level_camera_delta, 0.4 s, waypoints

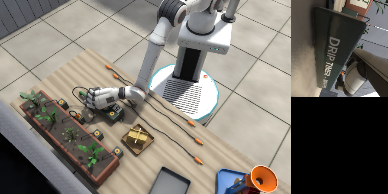R -295 1020 688, -76 32 57, -63 -12 -77, 4, tips 19 48 154, 26 82 157, 9 64 89, -14 61 79, -31 60 72. Base. Camera 1086, 1 83 55, 100 -1 0

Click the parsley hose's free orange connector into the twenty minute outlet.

R502497498501500501514t504492500i498512499m500498514r500496511l501497509 B500500500
